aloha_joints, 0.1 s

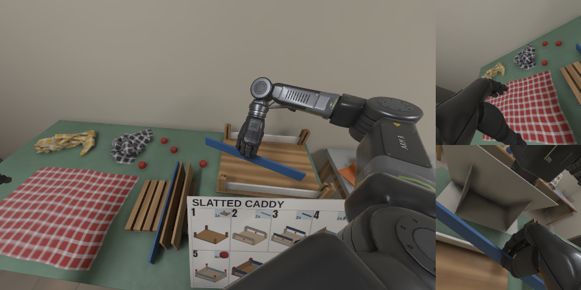R joints 86 63 -90 92 124 -96 -104, 367 -313 191, 0 0 -100, -69 72 0, 3, tips 15 38 124, 21 56 125, 4 56 125, -12 54 122, -28 54 109. L joints 76 82 -56 123 81 -76 31, 400 338 314, 0 0 -100, -98 17 0, 96, tips 15 12 123, 21 -106 124, 4 -106 125, -13 -107 122, -28 -104 102. Torso joints 394. Base. Head -25 45. Camera 65 -35 628, 64 -30 -71, -42 -91 0
[1.330, 1.438, -0.975, 2.144, 1.409, -1.325, 0.536, 1.00, 0.015, 0.012, 0.123, 0.021, -0.106, 0.124, 0.004, -0.106, 0.125, -0.013, -0.107, 0.122, -0.028, -0.104, 0.102, 1.500, 1.104, -1.563, 1.606, 2.164, -1.683, -1.818, 0.03, 0.015, 0.038, 0.124, 0.021, 0.056, 0.125, 0.004, 0.056, 0.125, -0.012, 0.054, 0.122, -0.028, 0.054, 0.109, 0.394, 0.000, 0.000, 0.000, -0.438, 0.784]

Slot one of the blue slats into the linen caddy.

[1.328, 1.438, -0.976, 2.145, 1.408, -1.323, 0.537, 1.00, 0.015, 0.012, 0.123, 0.021, -0.106, 0.124, 0.004, -0.106, 0.125, -0.013, -0.107, 0.122, -0.028, -0.104, 0.102, 1.502, 1.175, -1.584, 1.677, 2.142, -1.733, -1.922, 0.00, 0.014, 0.052, 0.119, 0.020, 0.047, 0.122, 0.004, 0.052, 0.123, -0.012, 0.053, 0.121, -0.028, 0.055, 0.109, 0.394, 0.000, 0.000, 0.000, -0.438, 0.785]
